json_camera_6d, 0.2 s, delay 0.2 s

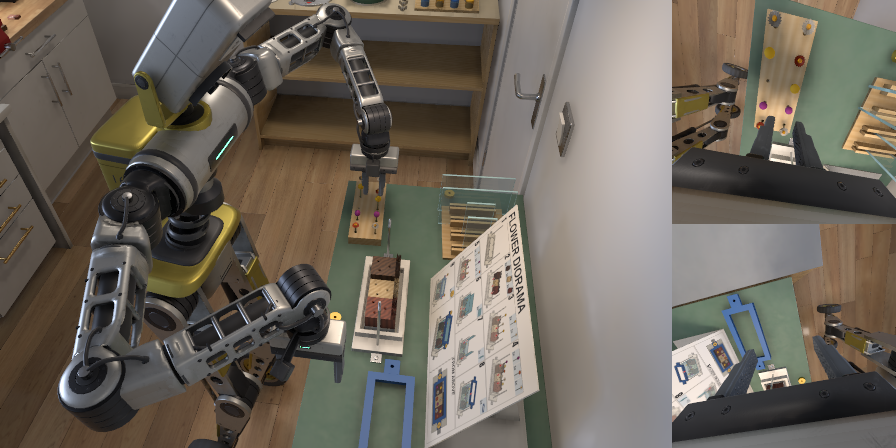R -40 242 935, 2 71 70, -99 -10 13, 78. L 94 -86 1409, 2 71 71, 99 9 -13, 26. Base. Camera 1065, -2 -71 -71
{"right": {"position": [-0.040, 0.242, 0.935], "rotation": [-0.160, 0.696, -0.700, -0.987, -0.097, 0.130], "gripper": 0.078}, "left": {"position": [0.094, -0.086, 1.409], "rotation": [0.155, -0.700, 0.697, 0.988, 0.093, -0.127], "gripper": 0.026}, "base": [0.000, 0.000, 0.000]}

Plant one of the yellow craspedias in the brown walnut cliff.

{"right": {"position": [-0.040, 0.243, 0.935], "rotation": [-0.160, 0.696, -0.700, -0.987, -0.097, 0.129], "gripper": 0.078}, "left": {"position": [0.109, -0.088, 1.460], "rotation": [0.155, -0.706, 0.691, 0.988, 0.094, -0.126], "gripper": 0.026}, "base": [0.000, 0.000, 0.000]}
